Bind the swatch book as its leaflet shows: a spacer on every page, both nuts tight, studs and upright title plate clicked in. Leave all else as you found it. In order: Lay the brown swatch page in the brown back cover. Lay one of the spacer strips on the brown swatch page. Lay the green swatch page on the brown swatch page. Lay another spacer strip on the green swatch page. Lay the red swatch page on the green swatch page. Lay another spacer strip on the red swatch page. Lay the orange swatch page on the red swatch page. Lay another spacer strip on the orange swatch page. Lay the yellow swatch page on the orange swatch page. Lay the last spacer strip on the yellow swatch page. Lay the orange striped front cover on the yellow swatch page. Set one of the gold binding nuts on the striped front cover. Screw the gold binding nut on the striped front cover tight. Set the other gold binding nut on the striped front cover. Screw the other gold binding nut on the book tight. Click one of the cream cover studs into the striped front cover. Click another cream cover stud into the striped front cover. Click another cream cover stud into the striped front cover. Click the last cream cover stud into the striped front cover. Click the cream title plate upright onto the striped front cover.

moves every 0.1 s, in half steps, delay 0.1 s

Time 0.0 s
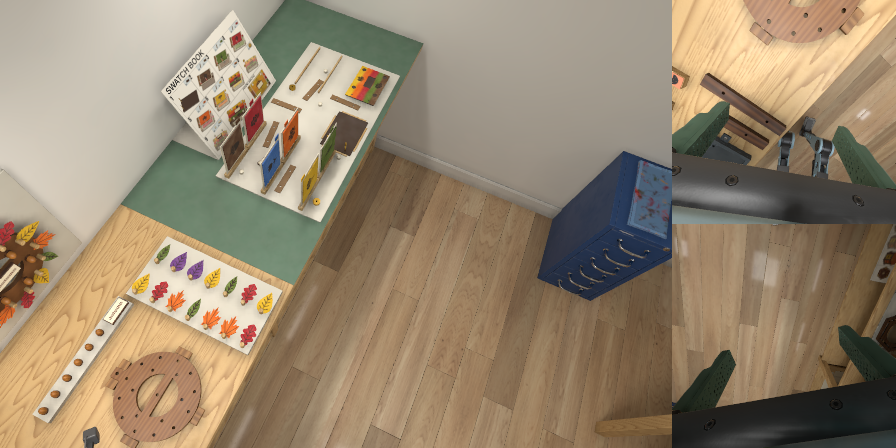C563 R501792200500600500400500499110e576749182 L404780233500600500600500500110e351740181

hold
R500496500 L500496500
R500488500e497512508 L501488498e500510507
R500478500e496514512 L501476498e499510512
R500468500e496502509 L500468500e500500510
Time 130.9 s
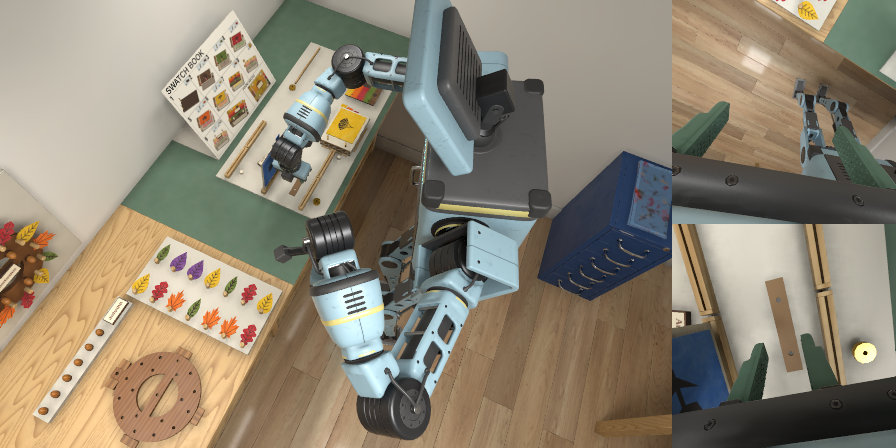C563 R487818452510597523591500459036e526735495 L511727330500600499516501599110e539702265

R500504497
R499518492e495504486
R498534486500498500500
R498538486
R497536490
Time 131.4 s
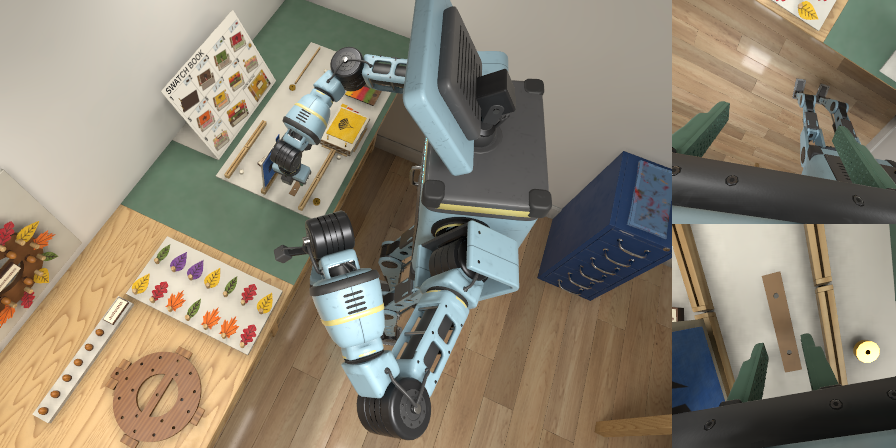C563 R487821450510597523592500460036e525737492 L511727330500600499516501599110e539702265

R496526495
R501520498
hold
R500502500
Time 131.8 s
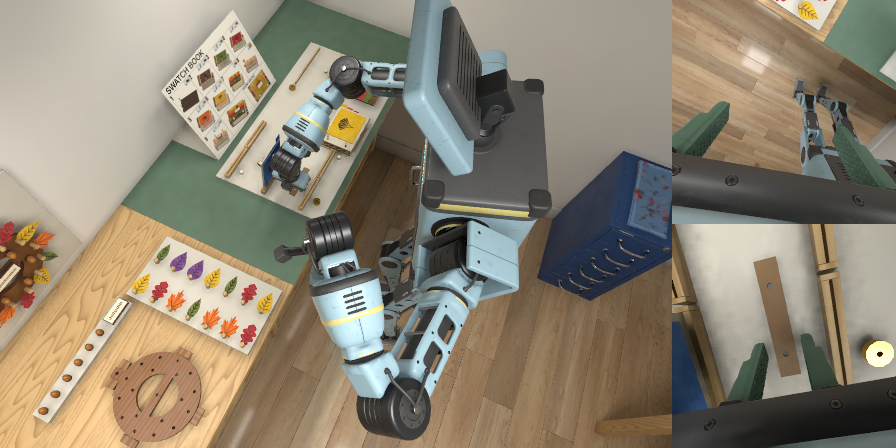C563 R487828449510597523592500460036e525741489 L511727330500600499516501599110e539702265

hold
hold
R500500500500500500464
hold
hold
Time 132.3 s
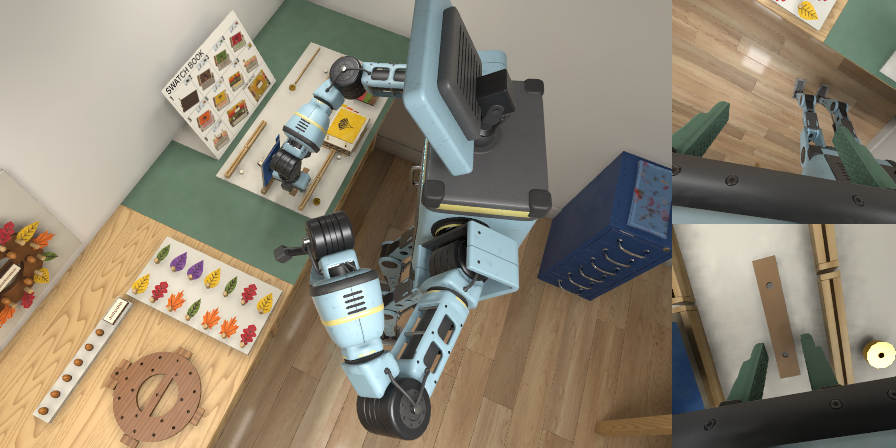C563 R487828449510597523592500460031e526741489 L511727330500600499516501599110e539702265

hold
hold
hold
R505474506500494500500
R515450516498486499500
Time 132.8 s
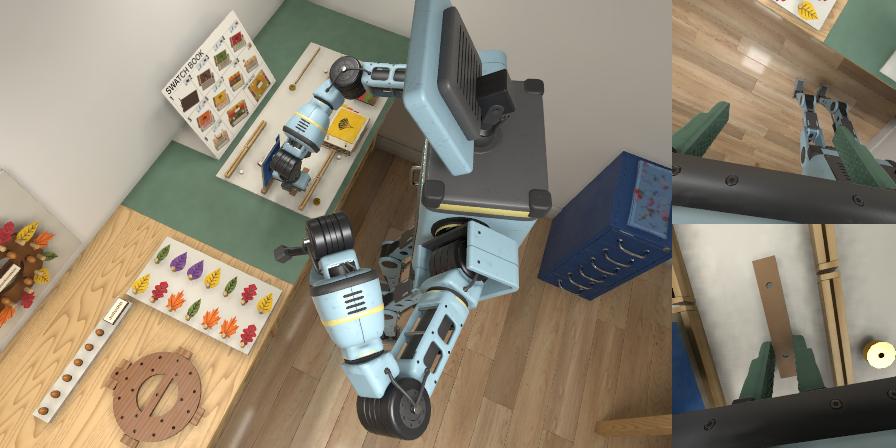C563 R487828449510597523592500461021e526741489 L511727330500600499516501599110e539702265

R539450545496464499500
R567464571493440500500e544454604
R578470586493428500500e563452615
R581470589493424500500e577454611
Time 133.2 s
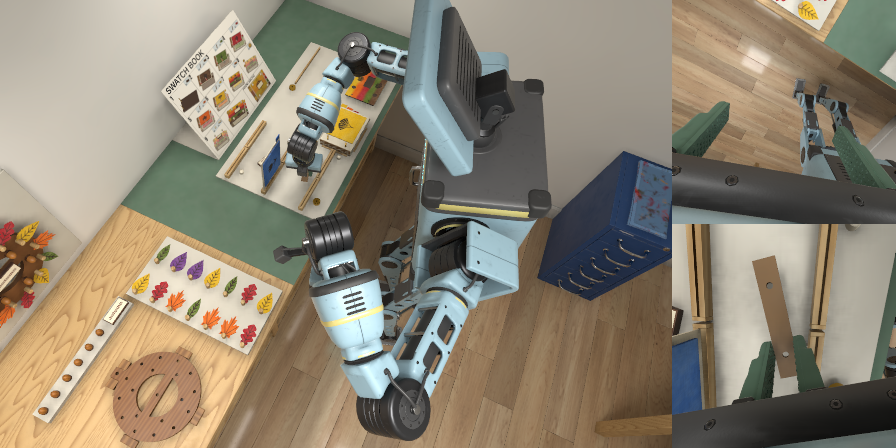C563 R497818460502598522600500493021e531733504 L511727330500600499516501599110e539702265

R580468586496424499500
R582466584497424500500
R582468587502422501500
R582476587503422502500
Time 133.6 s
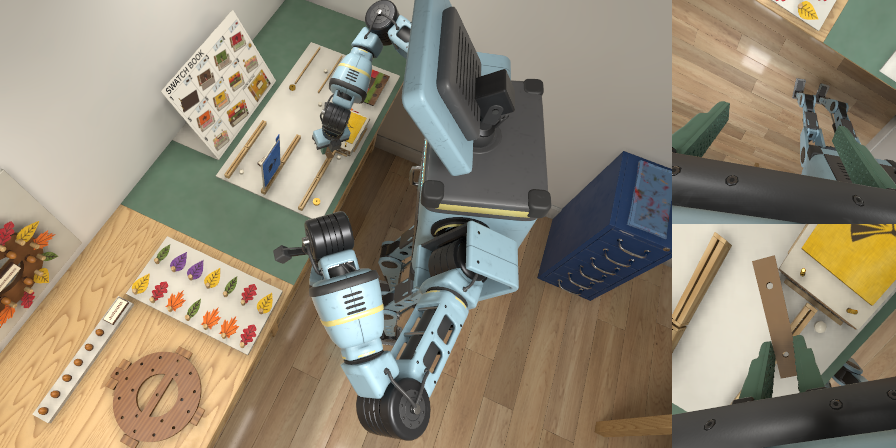C563 R514811479490598517588501548021e550723527 L511727330500600499516501599110e539702265

R582484584505424504500e661494572
R575494579506430505500e667504554
R559510562505446504500e629508528
R534518538503466502500e582512512
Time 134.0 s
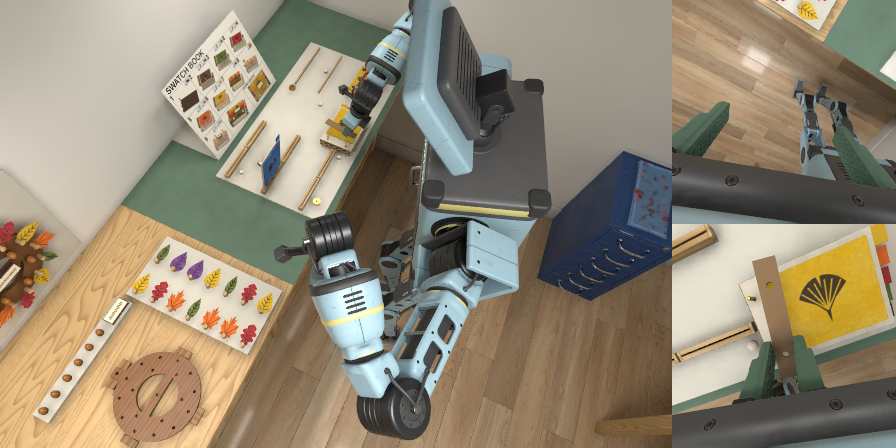C563 R531808496479597512551501586021e583721542 L511727330500600499516501599110e539702265

R514514518503484500500
R505506506
hold
hold
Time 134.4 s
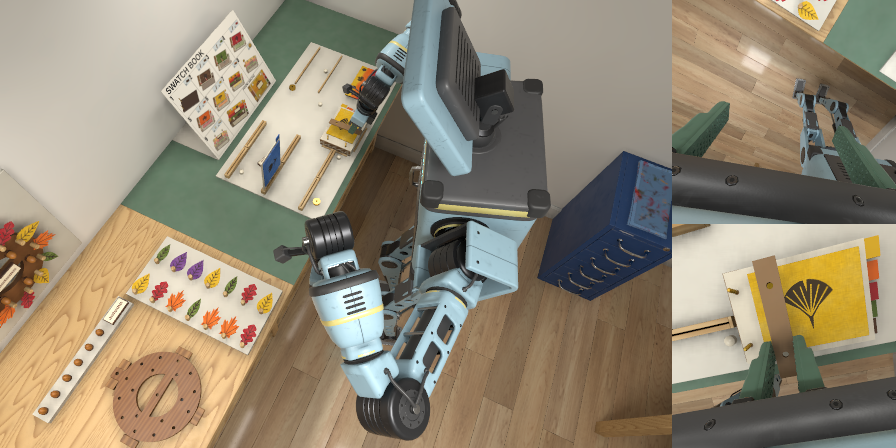C563 R534811500477597511541500591021e594722544 L511727330500600499516501599110e539702265

R488504483
R477506468
R470508460
R470508460499502502500
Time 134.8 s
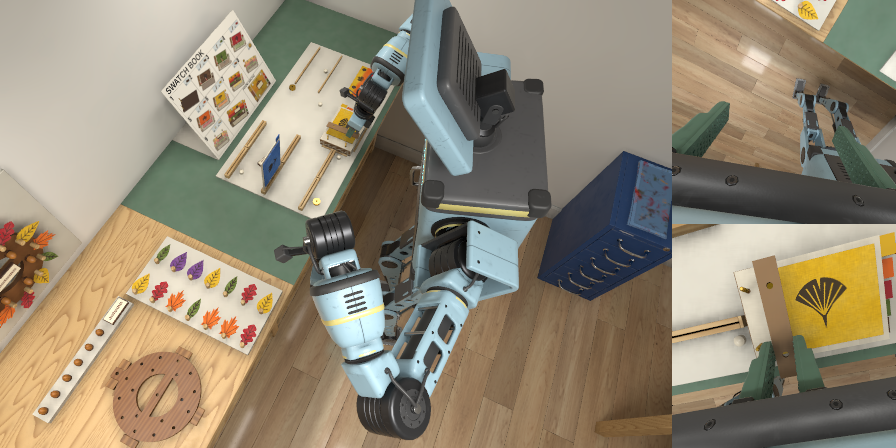C563 R531812495477597511542500591021e588723543 L511727330500600499516501599110e539702265

R479512469
R489516482
R496516492
R498514499
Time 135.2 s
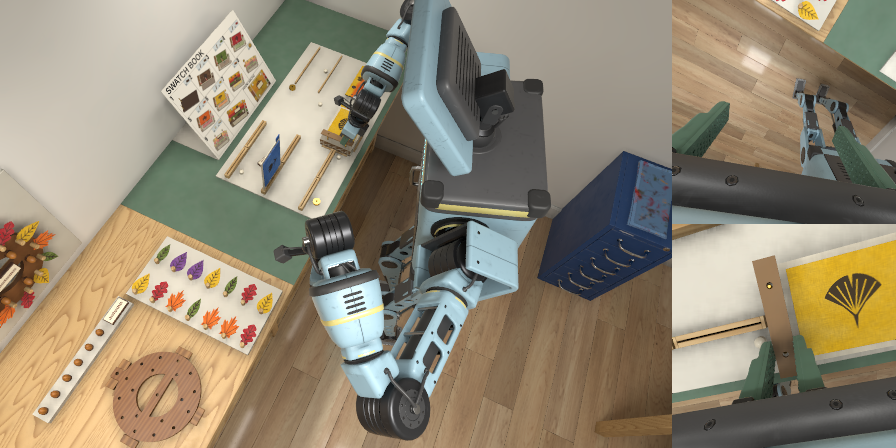C563 R527815489477597510542500591021e577725541 L511727330500600499516501599110e539702265

R499516502
R500518500
R501518498
R500516500
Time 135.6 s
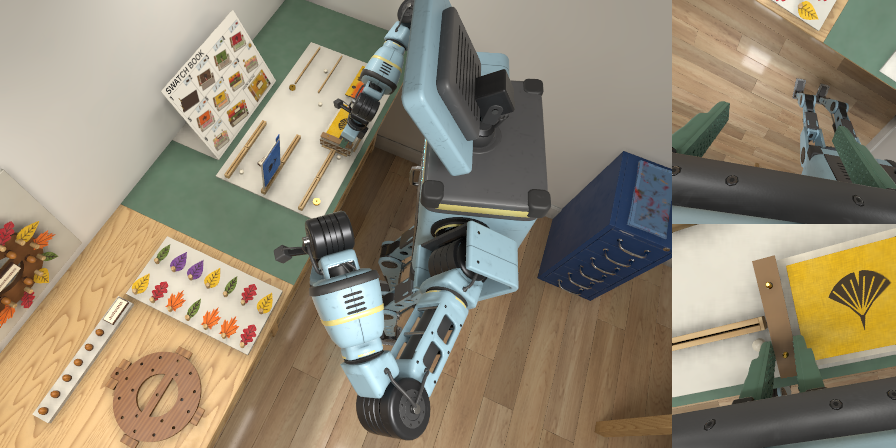C563 R527818490477597510542500591021e576726540 L511727330500600499516501599110e539702265

R498510499
hold
hold
R503502500
R504502501
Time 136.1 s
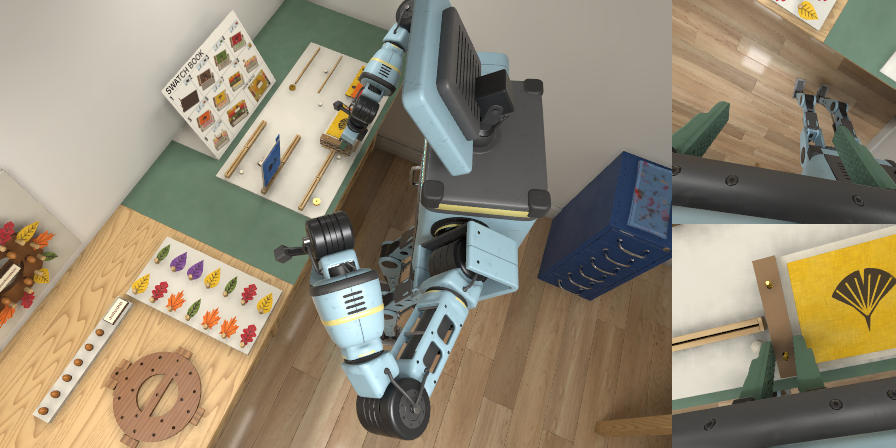C563 R527820489477597511542500591021e575727540 L511727330500600499516501599110e539702266

R502502504
R499502504
R498502503
hold
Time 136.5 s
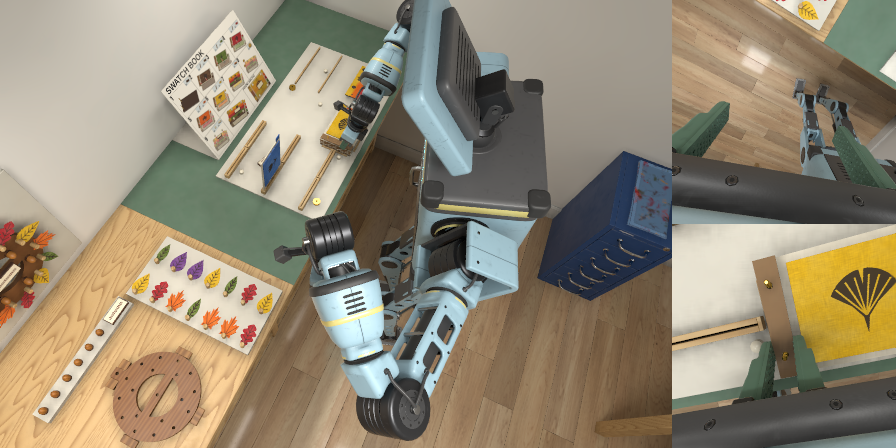C563 R527820490477597510542501591021e576727540 L511727330500600499516501599110e539702265

R500502500
hold
hold
R500502500500500500510
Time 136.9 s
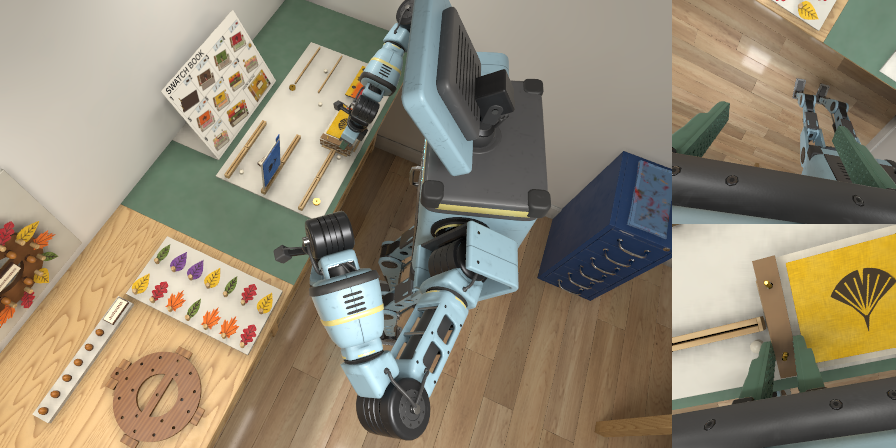C563 R527820490477597511542500591021e576727540 L511727330500600499516501599110e539702265

R500502500500500500507
hold
hold
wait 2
R501478508500500500540
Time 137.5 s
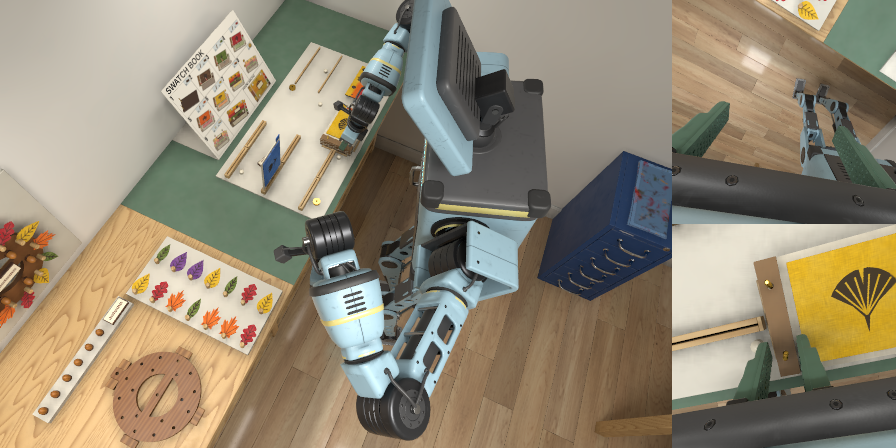C563 R527820489477597511542500591028e575727540 L511727330500600499516501599110e539702265

R505458524500500500540
R514466558500500500540
R523486592500500497534
R526498612
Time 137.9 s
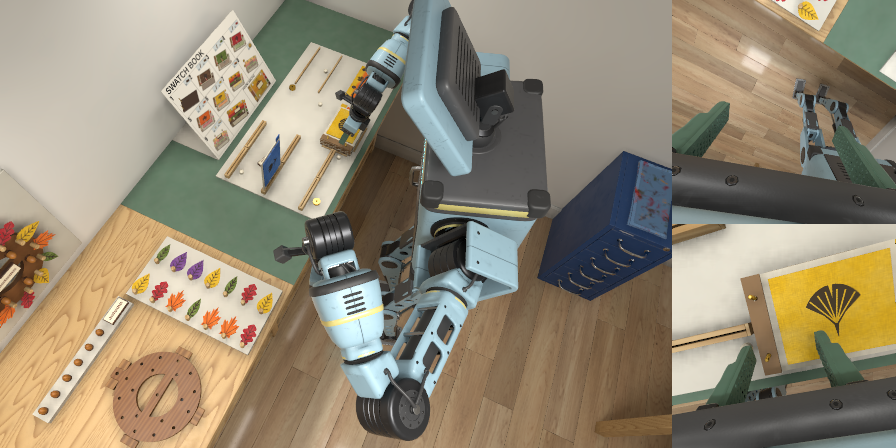C563 R529814498477597511542500591071e584724542 L511727330500600499516501599110e539702265

R527500613500500497500
R527502613500500497500
R526502615500500497500
R527502613500502497500
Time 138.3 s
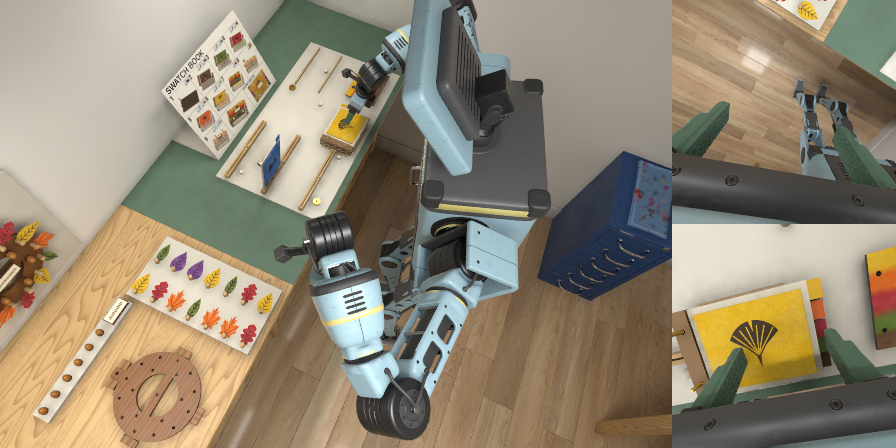C563 R535814523479597510542500591083e606722544 L511727330500600499516501599110e539702265

R529502615500502497500
R526500608500500497500
R524500601
R518500579
